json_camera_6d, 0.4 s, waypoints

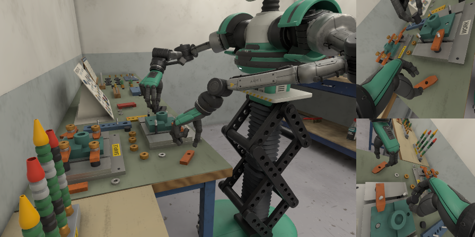R -93 -54 875, -1 95 30, -35 28 -90, 21, tips 15 27 124, 23 63 125, 6 63 125, -10 42 56, -22 42 51. L 31 79 733, 1 94 33, 93 12 -36, 37, tips 15 -21 125, 23 -73 126, 7 -73 125, -10 -40 65, -22 -39 59. Base. Camera 381, -1 -94 -33
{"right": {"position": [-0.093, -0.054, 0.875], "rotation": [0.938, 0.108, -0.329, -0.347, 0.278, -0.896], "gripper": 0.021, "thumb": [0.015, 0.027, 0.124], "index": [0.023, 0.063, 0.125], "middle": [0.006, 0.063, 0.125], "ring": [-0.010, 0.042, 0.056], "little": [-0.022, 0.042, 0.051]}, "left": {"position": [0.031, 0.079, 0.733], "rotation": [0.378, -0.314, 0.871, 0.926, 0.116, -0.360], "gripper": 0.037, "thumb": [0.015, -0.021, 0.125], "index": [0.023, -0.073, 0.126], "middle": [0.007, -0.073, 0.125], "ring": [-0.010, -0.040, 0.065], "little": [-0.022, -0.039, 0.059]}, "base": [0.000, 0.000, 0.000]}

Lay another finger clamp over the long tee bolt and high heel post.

{"right": {"position": [-0.078, 0.000, 0.817], "rotation": [0.938, 0.110, -0.329, -0.347, 0.273, -0.897], "gripper": 0.007, "thumb": [0.015, 0.037, 0.121], "index": [0.023, 0.058, 0.123], "middle": [0.006, 0.058, 0.123], "ring": [-0.010, 0.042, 0.056], "little": [-0.021, 0.041, 0.052]}, "left": {"position": [0.031, 0.079, 0.732], "rotation": [0.378, -0.315, 0.871, 0.926, 0.117, -0.359], "gripper": 0.037, "thumb": [0.015, -0.020, 0.125], "index": [0.023, -0.073, 0.126], "middle": [0.007, -0.073, 0.125], "ring": [-0.010, -0.040, 0.066], "little": [-0.022, -0.040, 0.059]}, "base": [0.000, 0.000, 0.000]}
